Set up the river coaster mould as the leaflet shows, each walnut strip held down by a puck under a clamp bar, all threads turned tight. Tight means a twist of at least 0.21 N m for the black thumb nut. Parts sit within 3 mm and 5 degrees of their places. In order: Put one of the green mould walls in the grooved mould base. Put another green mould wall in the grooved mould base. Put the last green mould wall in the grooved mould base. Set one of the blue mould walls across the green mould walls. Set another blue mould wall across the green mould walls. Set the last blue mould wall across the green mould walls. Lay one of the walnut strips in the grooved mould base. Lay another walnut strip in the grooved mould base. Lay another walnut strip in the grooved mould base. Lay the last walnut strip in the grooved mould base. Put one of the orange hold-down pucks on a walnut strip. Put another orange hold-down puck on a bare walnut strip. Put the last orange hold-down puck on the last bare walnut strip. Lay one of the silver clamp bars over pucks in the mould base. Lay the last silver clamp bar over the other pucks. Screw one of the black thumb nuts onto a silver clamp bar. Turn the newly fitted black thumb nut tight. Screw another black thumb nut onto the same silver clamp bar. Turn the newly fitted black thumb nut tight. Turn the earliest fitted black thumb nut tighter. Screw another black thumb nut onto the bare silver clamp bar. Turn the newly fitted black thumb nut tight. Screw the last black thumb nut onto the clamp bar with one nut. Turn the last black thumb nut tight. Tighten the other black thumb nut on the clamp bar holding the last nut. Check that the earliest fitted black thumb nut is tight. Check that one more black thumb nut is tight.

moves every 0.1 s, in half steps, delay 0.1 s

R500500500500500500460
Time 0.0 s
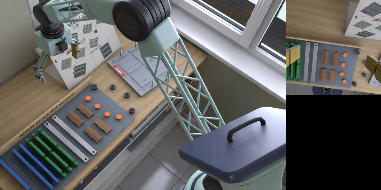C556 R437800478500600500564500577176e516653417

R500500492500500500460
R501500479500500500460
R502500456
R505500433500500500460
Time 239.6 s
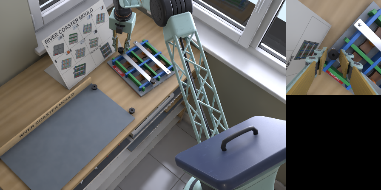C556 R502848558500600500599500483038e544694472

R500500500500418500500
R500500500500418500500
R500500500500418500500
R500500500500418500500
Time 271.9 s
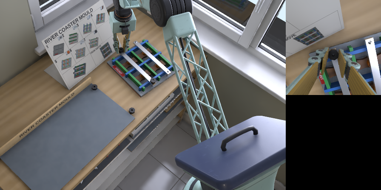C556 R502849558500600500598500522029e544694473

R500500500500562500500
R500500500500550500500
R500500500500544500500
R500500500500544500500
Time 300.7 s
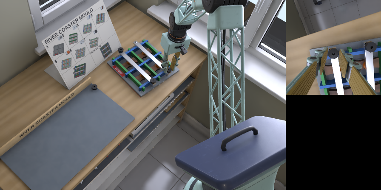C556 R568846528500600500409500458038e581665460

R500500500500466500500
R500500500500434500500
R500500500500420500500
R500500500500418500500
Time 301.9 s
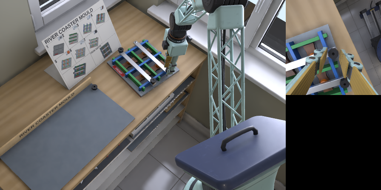C556 R568846528500600500540500408038e581665460

R500500500500416500500
R500500500500418500500
R500500500500418500500
R500500500500418500500
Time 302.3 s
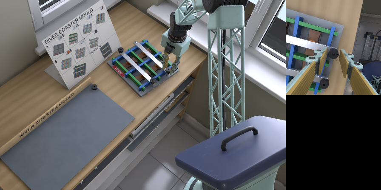C556 R568846527500600500586501448038e581665460

R502500500500418500500
R502500500500418498500
R500500500500416498500
R498500500500416500500
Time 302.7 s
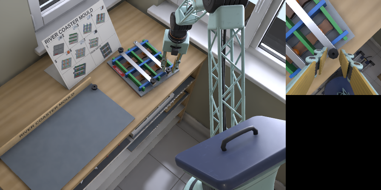C556 R568846527500600500600500500038e581665460

R500500500500418500500
R502500500500418500500
R500500500500418500500
R500500500500418500500
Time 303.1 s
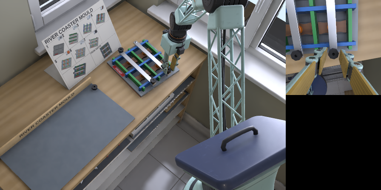C556 R568846528500600500577500564038e581665460

R500500500500418500500
R500500500500418500500
R500500502500418500500
R500500502500416500500
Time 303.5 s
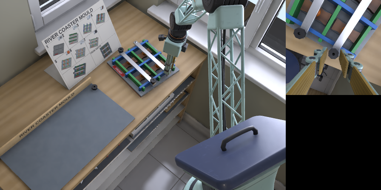C556 R568846528500600500534500594038e581665460

R500500500500416500500
R500500500500418500500
R500500500500418500500
R500500500500418500500
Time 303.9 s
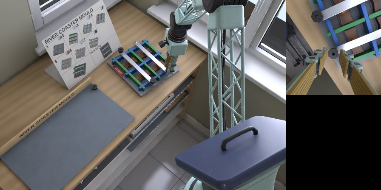C556 R568846528500600500466500594038e581665460

R500500500500418500500
R500500500500418500500
R500500500500418500500
R500500500500430500500
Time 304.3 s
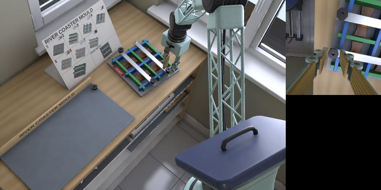C556 R568846528500600500422500563038e581665460

R500500500500460500500
hold
R500500500
hold
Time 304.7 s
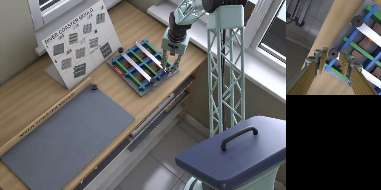C556 R568846528500600500406500534038e581665460

R500500500500502500485
hold
R500500500
hold
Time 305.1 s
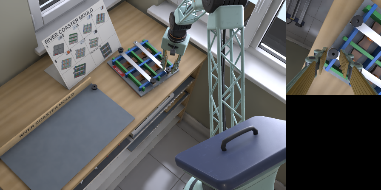C556 R568846528500600500406500535037e581665460

hold
hold
R500500500500512500492
R500500500500544500500
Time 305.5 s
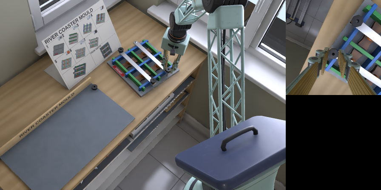C556 R568846528500600500406500535029e581665460

R500500500500572500500
R500500500500582500500
R500500500500582500500
R500500500500582500500
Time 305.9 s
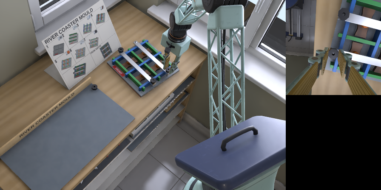C556 R568846528500600500430500572029e581665460

R500500500500582500500
R500500500500582500500
R500500500500584500500
R500500500500584500500
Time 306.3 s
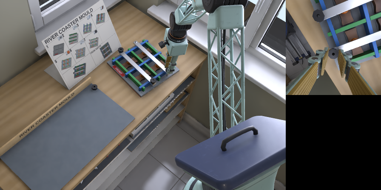C556 R568846528500600500484500599029e581665460

R500500500500582500500
R500500500500582500500
R500500500500582500500
R500500500500582500500
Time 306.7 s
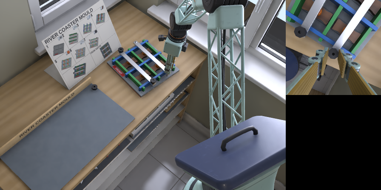C556 R568846528500600500551500586029e581665460

R500500500500584500500
R500500500500584500500
R500500500500582500500
R500500500500582500500
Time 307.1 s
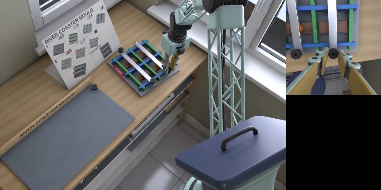C556 R568846528500600500592500540029e581665460

R500500500500582500500
R500500500500582500500
R500500500500582500500
R500500500500584500500
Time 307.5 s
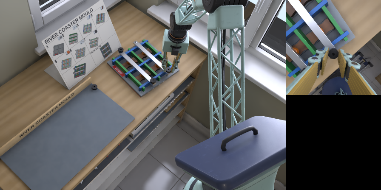C556 R568846528500600500598500481029e581665460

R500500500500584500500
R500500500500582500500
R500500500500582500500
R500500500500582500500
